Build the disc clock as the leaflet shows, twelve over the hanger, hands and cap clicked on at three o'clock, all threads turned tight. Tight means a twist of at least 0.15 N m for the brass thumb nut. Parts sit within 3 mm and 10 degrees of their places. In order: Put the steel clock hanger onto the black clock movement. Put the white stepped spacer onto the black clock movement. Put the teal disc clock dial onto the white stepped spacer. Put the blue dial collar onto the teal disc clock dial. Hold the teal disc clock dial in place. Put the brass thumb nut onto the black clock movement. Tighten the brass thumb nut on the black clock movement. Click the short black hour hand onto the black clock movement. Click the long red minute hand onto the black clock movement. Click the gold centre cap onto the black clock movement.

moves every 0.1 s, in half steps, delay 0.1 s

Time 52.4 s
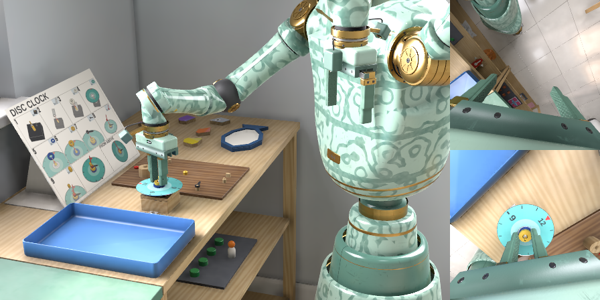C521 R458689695500600500429500570024e502648751 L559610587501600500539500408110e629536590

R501500501499614499500
R501500501499614499500
R501500501499616499500e500500500
R501500501500616500500
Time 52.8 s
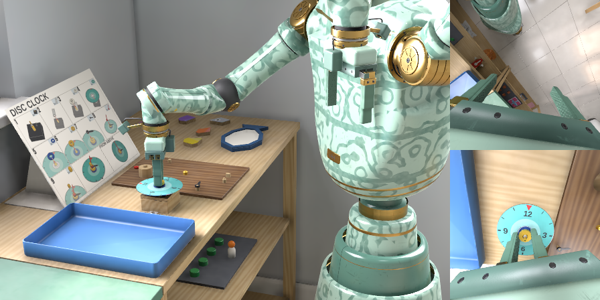C521 R458689695500600500513500599024e501647752 L559610587501600500539500408110e629536590

R501500501499616499500
R503500500499614499500
R503500500499614499500e500500500
R501500499499616499500
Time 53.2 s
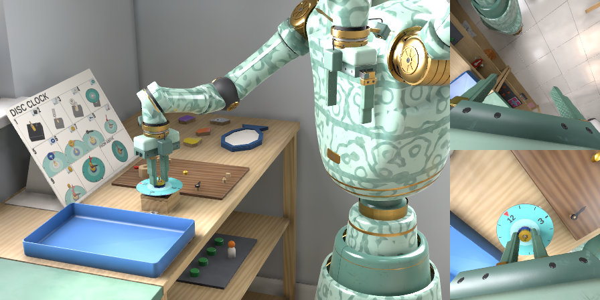C521 R458689696500600500582500558024e501647752 L559610587501600500539500408110e629536590

R501500499500614500500
R501500499500614500500
R501500499499616499500e501502501
R501500499497616500500
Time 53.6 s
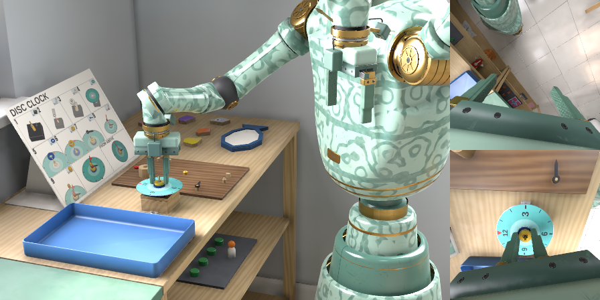C521 R459689696500600501598500480024e500646752 L559610587501600500539500408110e629536590

R501500499499614501500
R501500499499614499500
R499500499499614499500e500498500
R499500499499614499500
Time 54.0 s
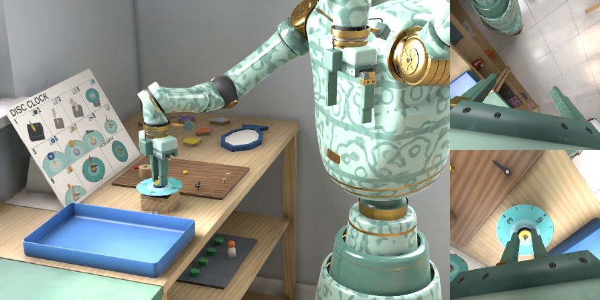C521 R459689695500600501551500414024e500646753 L559610587501600500539500408110e629536590

R499500499497614500500
R499500499499616501500
R499500499499616501500e500502500
R499500499497610500500
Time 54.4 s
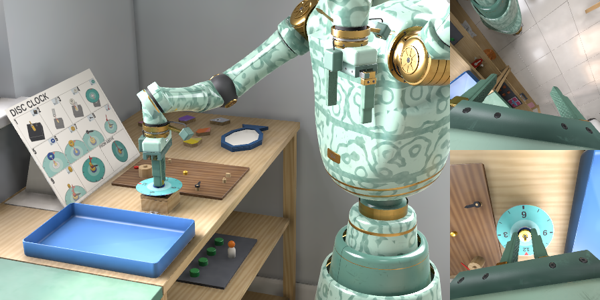C521 R459689695500600501472501404024e500645753 L559610587501600500539500408110e629536590

R499500499497592500500
R500500500497570500500
R500500500499542501500
R500500500500518500500
